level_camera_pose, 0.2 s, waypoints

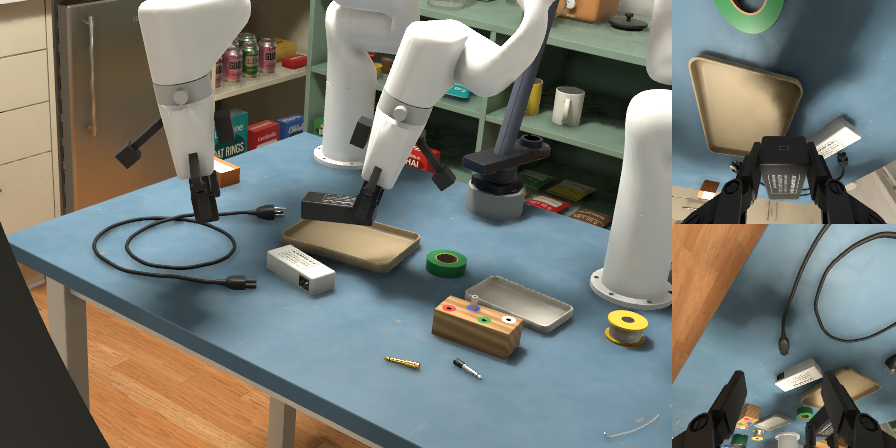R -142 564 1327, 21 98 1, -8 1 100, 76. L 88 597 1432, -26 97 6, -23 0 -97, 44. Camera 1483, 3 41 91, 100 -7 0
R464641582521598501492501600076 L522649608474597506477500403044

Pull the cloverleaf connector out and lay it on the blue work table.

R463639582522598501492500600089 L524655615475596510462500407035
